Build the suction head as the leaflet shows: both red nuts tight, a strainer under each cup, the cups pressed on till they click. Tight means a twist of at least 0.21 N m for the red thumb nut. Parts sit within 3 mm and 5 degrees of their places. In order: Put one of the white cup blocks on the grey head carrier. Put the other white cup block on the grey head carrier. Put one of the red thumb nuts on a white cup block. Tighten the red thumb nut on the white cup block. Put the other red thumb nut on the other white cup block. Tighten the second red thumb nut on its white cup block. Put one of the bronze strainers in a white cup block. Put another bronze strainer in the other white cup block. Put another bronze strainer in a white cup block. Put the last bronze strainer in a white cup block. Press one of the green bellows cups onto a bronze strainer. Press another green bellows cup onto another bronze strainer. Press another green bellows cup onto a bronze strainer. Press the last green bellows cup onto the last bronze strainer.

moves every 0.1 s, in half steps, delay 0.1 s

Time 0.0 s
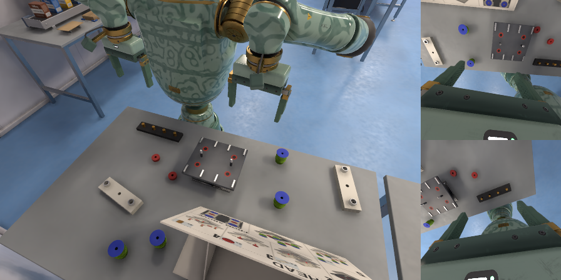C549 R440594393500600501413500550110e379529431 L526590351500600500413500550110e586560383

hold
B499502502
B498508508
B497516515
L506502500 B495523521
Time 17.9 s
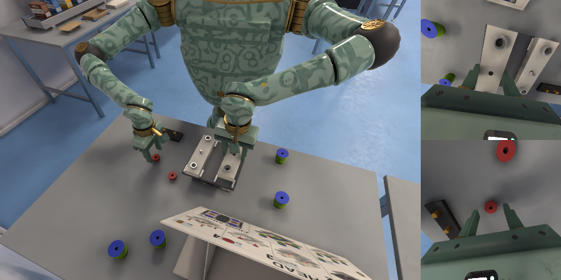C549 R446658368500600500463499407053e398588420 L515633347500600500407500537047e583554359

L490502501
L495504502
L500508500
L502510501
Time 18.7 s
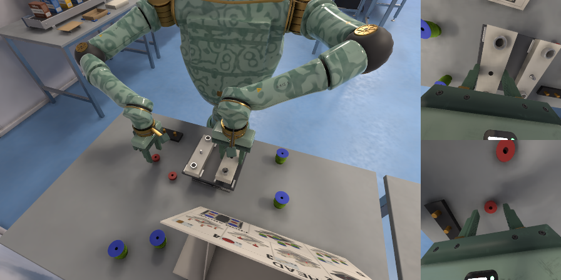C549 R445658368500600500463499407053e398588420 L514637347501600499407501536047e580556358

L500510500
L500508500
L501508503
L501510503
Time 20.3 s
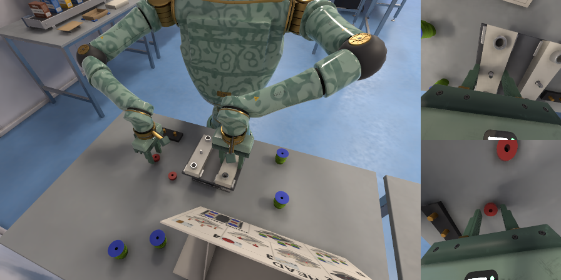C549 R446662368500600500463500407039e398589421 L514643347501600499407501536047e579560358

R500510500
hold
hold
hold
R499500502500500500474 L502504501500500500515
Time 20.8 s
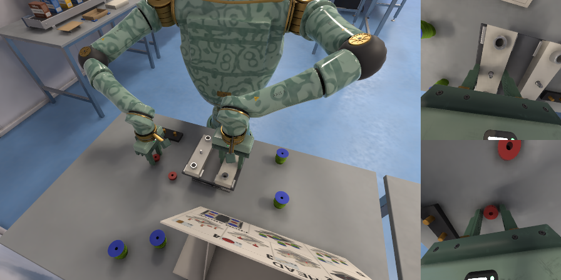C549 R446664368500600500463500407039e399591421 L514643347501600499407501536047e579560358

hold
L501502503
R500498500
hold
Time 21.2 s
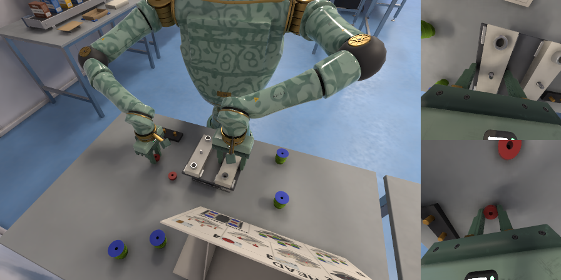C549 R446664368500600500463500407028e399591421 L514643347501600499407501536062e579560358

hold
hold
R502484501 L500474500
R502468501 L503450499
R510460499 L516446495
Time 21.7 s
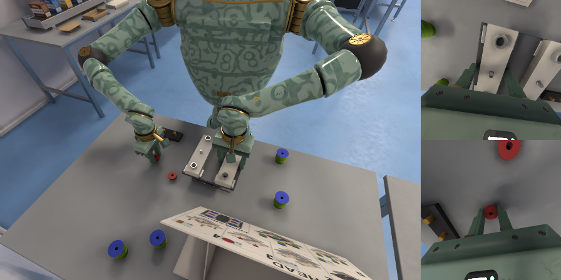C549 R446663368500600500463500407028e399590421 L514641347501600499407501536062e580559358

R525456496500494500500 L535454490
R545450489500474500500 L562464480
R557446484499452502500 L582474473
R562446484499434502500 L592484471
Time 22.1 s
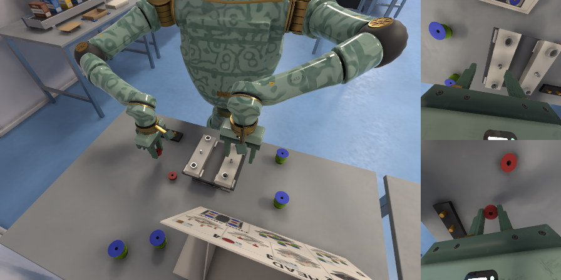C549 R451653367501600500472500404028e400586417 L522631344500600499407501536062e589553360

R562448484502422501500 L595488471
R559452485502420501500 L594488472
R560452483500420500500 L595488471
R563456483500422500500 L593488470
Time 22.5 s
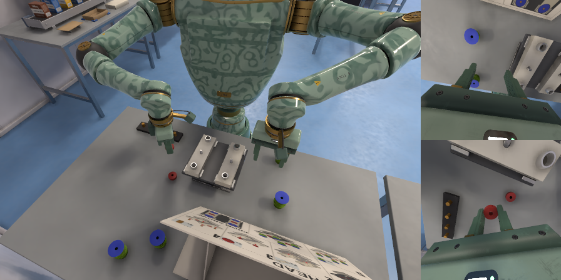C549 R464642363500600500527500404028e407582408 L542628338500600499407500536062e607553365

R564460483500422500500 L593488470
R567466483497420501500 L592488471
R570472482497420501500e561508465 L592490471
R575478480500420500500 L581490474501498498500
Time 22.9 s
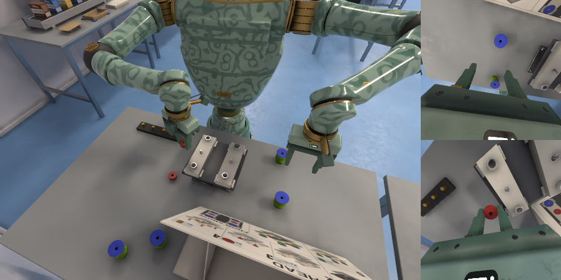C549 R478633359500600500577500437028e418580399 L563625332500600499407500537062e621554373

R575486480500420500500 L566492480
R574492479498420499500 L545494486
R574496479498424499500 L527496492
R578500480497440501500 L511496497
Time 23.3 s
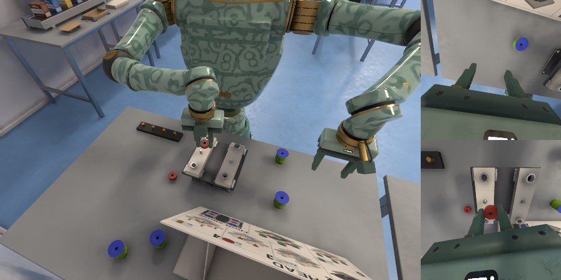C549 R493629355500600500599500486028e434582392 L577624327500600500407500536062e628556378

R576502479497460501500 L503498499
R560508483498478499500
R537512491498494499500
R518514496
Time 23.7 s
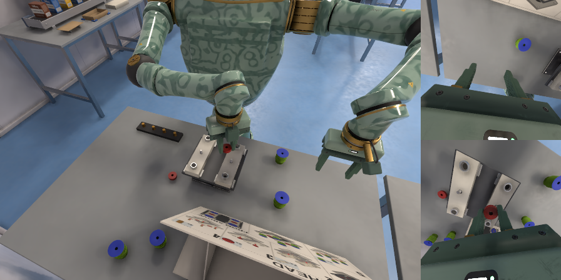C549 R511630350500600500596500527027e451584389 L579623326500600500407500536062e628556379

R504514497
R500510500
R499508502
R499506502
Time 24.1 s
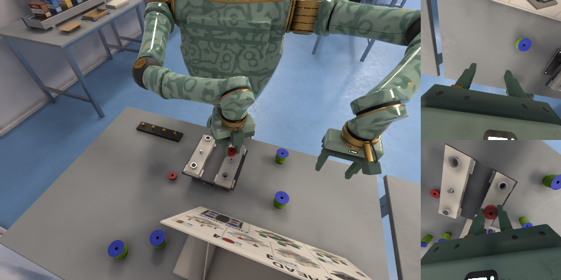C549 R513633350500600500596500527027e453586389 L579623326500600500407500536062e628556379

hold
hold
hold
R500502500
R500504496
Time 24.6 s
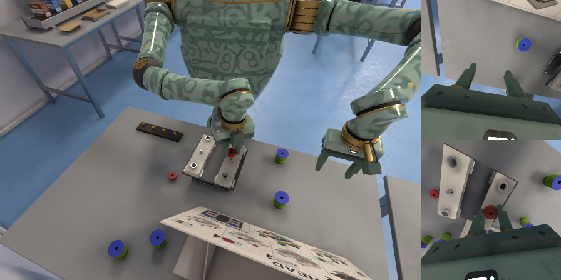C549 R513634350500600500596500527027e453587390 L579623326500600500407500536062e628556378

R502506492
R502506492
R501506494
R502506497
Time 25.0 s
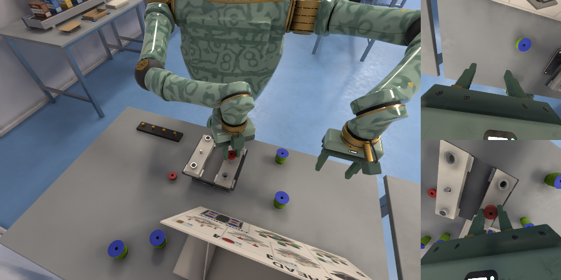C549 R513635349500600500596500527027e455587390 L579623326500600500407500536062e628556378

R501508498
R500510500
R499512502
R499512502
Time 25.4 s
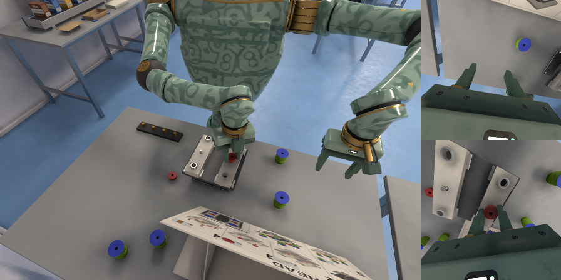C549 R514637348500600500596500527027e455588390 L579623326500600500407500536062e628556378

R500510500
R500508500
R500506500
hold
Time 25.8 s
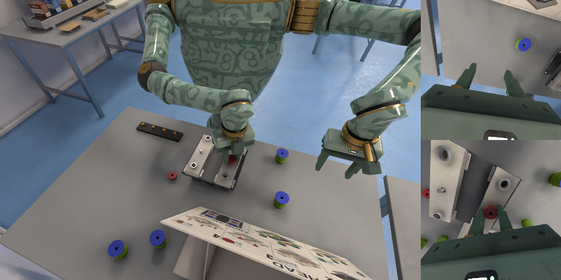C549 R514640348500600500596500527028e456590390 L579623326500600500407500536062e628556378

hold
R500504500500546500500
R500504500500592500500
R500504500498608499500
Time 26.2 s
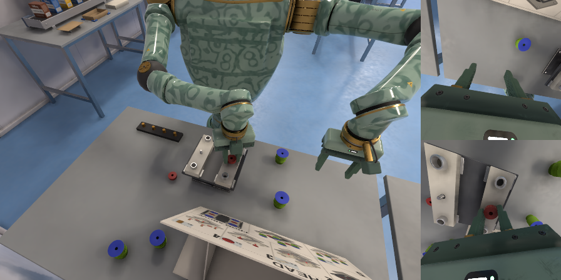C549 R514640348500600500600500504027e456589390 L579623327500600500407500536062e628556378

R500504500498608499500
R500504500501606498500e497494498
R500504500499608497500
R500504500498608499500
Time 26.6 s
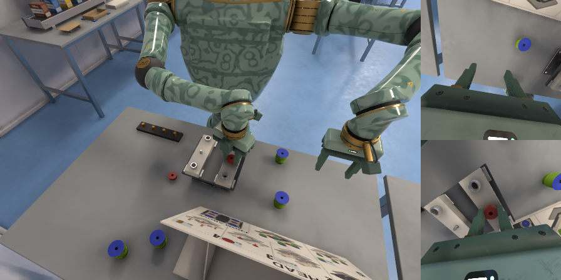C549 R514640348500600500571500430027e455586389 L579623327500600500407500536062e628556378

R500504500498608499500
R500504500498610499500
R500504500498610499500
R500504500498608499500
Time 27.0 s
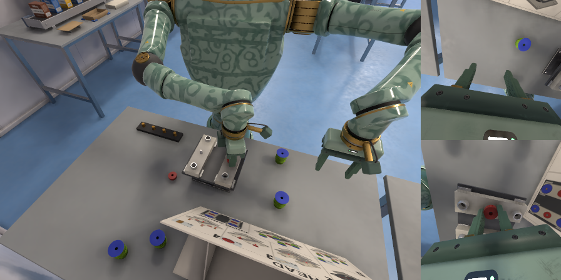C549 R514640348499600500496500400027e454582388 L579623327500600500407500536062e628556378

R500504500498608499500
R500504500498608499500
R500504500498608499500
R500504500498608499500
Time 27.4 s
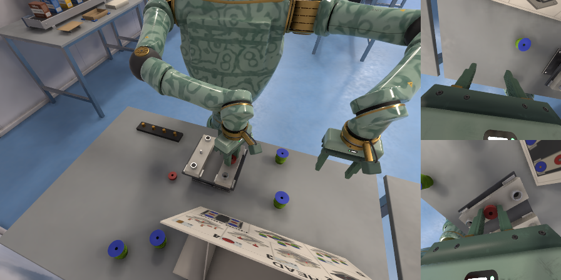C549 R514640348500600500431500427027e454578387 L579623327500600500407500536062e628556378

R500504500498608499500
R500504500499608497500
R500504500499610497500
R500504500500610500500
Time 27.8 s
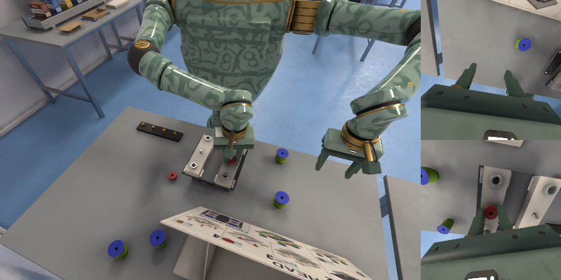C549 R514640348500600500401500511027e454573387 L579623327500600500407500536062e628556378

R500504500498608499500
R500504500498608499500
R500504500499594497510
R500504500498516499500
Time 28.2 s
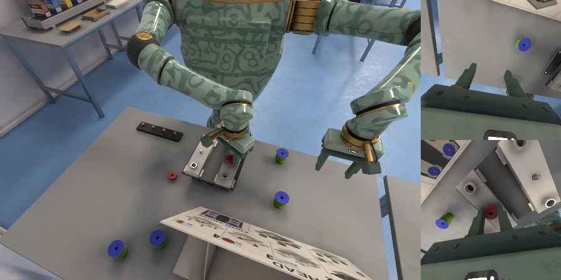C549 R514640348500600500439500580027e455568387 L579623327500600500407500536062e628556378

R500504500500436500500
R500500500500402500500
R499498502500394500500
R499498502500394500500
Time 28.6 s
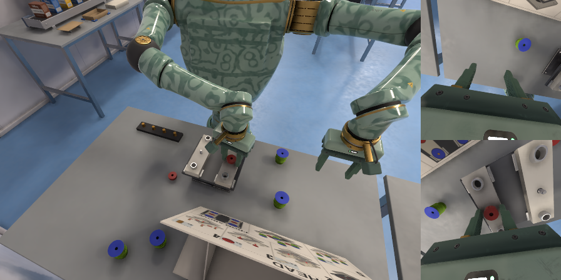C549 R514640348500600500411500545037e455570387 L579623326500600500407500536062e628556378

R502500501500394500500
R500500500499392502500
R499500502499394502500
R499500502499394502500
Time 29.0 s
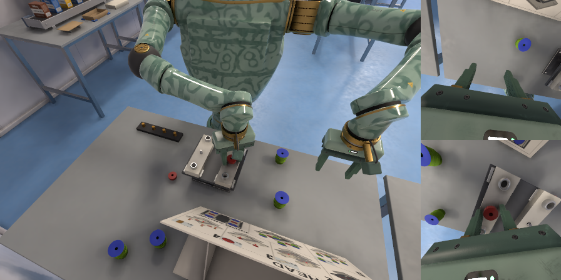C549 R514640348500600500406500465037e454576387 L579623326500600500407500536062e628556379

R499500502500394500500
R500500500500394500500
R502500501499394502500
R500498500499394502500
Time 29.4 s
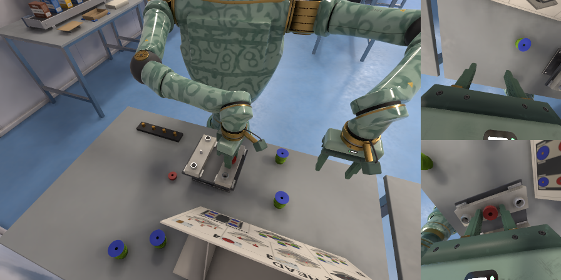C549 R514641348500600500461500408037e454581388 L579623326500600500407500536062e628556379

R499498502499394502500
R499500502499394502500
R500500500500392500500
R502500501500394500500
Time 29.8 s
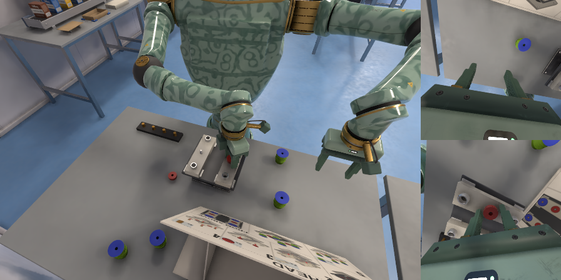C549 R514640348500600500541500409037e454585389 L579623326500600500407500536062e628556378

R500500500499394502500
R499500502499394502500
R501500503499394502500
R500498500499392502500
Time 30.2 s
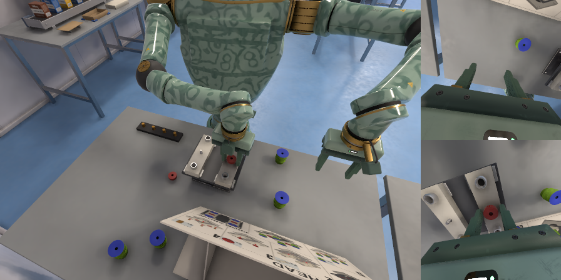C549 R514641348500600500594500467037e455588390 L579623326500600500407500536062e628556378

R500498500500394500500
R499500502500394500500
R499500502499394502500
R500498500499394502500
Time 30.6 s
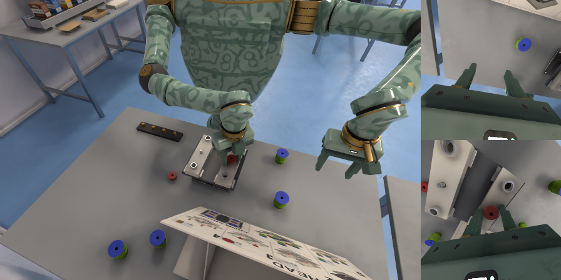C549 R514641348500600500589500546037e456592391 L579623326500600500407500536062e628556378

R502500501500394500500
R500500500500394500500
R499500502499402502500
R499500502499440502500
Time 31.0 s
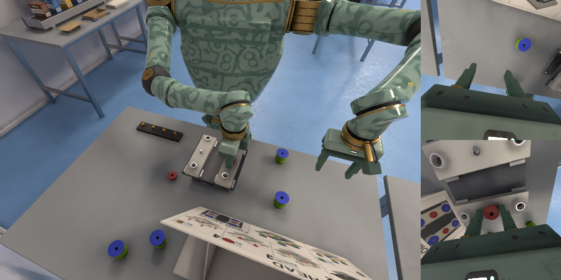C549 R514640348500600500527500596037e457595392 L579623326500600500407500536062e628556378

R502498501500480500500
hold
hold
R499500502500546500462
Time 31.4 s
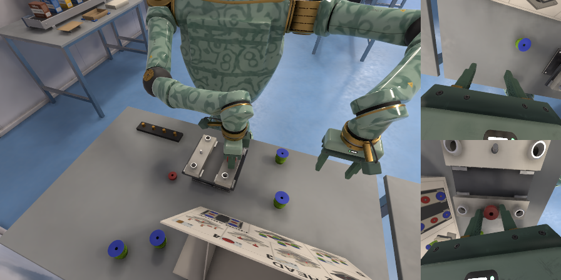C549 R514640348500600500510500600037e458596392 L579623326500600500407500536062e628556378

R499500502500590500500
R498500499500606500500
R498500499500608500500
R497500501500608500500
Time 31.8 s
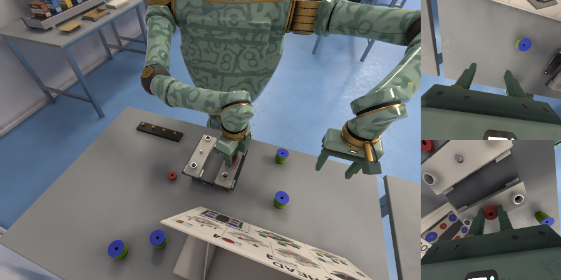C549 R514641348500600500568500574028e457593392 L579623326500600500407500536062e628556378

R497500501498608499500
R499500502499606497500
R499500502501606498500
R499500502501606498500
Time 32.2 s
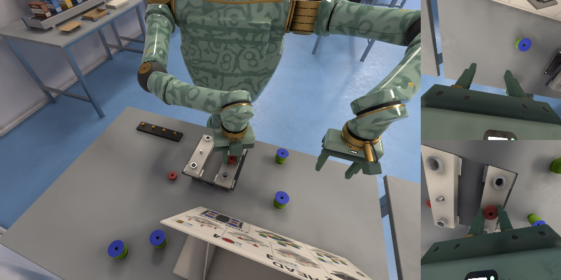C549 R514641348500600500600500500028e455590390 L579623326500600500407500536062e628556378

R500500500499606497500
R500500500498606499500
R500500500498606499500
R500500500499604497500
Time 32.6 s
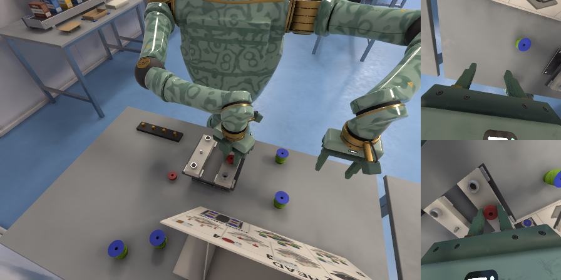C549 R514641348499600500575500434028e455586389 L579623326500600500407500536062e628556378

R500500500499606497500
R500500500498606499500
R500500500498608499500
R500500500498608499500
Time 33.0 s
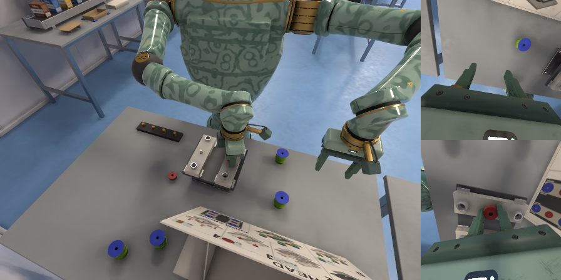C549 R514641348500600500505500400028e454582388 L579623326500600500407500536062e628556378

R500500500498606499500
R500500500498606499500
R500500500500606500500
R501500498500606500500
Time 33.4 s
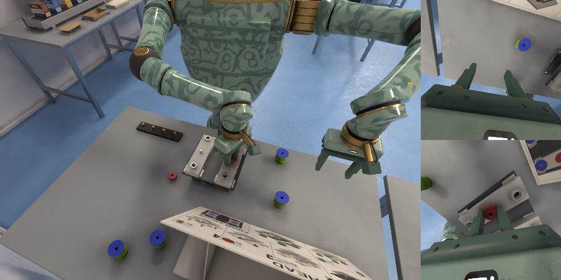C549 R514641348500600500423500436028e454578387 L579623326500600500407500536062e628556378

R501500498498606499500
R501500498498606499500
R500500500500606500500
R500500500498608499500
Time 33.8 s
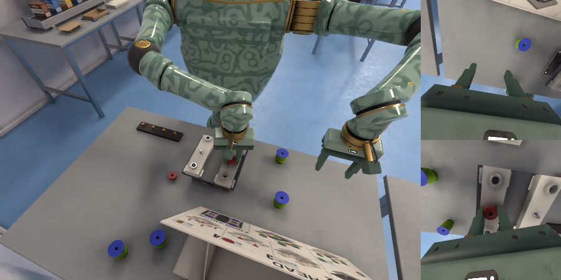C549 R514641348500600500400500502028e454573387 L579623327500600500407500536062e628556379

R500500500498608499500
R500500500499604497500
R500500500499590497510
R498500499498516499500
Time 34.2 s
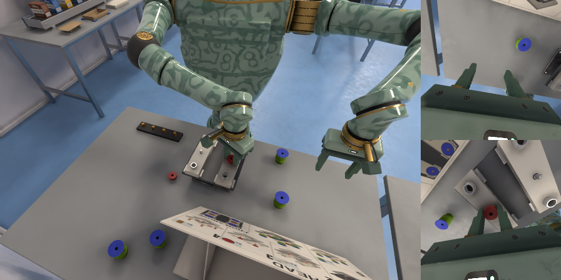C549 R514641348500600501440499580033e455568386 L579623326500600500407500536062e628556378

R500498500498434499500
R500498500500398500500
R499498502499392502500
R500500500499392502500
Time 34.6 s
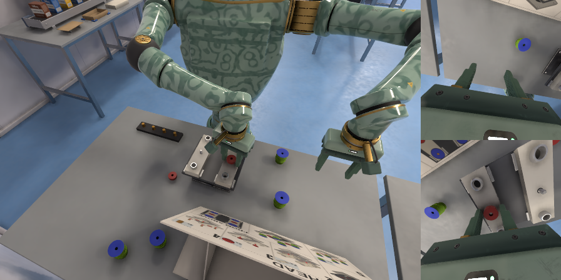C549 R514641348500600500411500545038e455570387 L579623326500600500407500536062e628556378

R502500501500394500500
R501500503500394500500
R499500502499394502500
R500500500499394502500
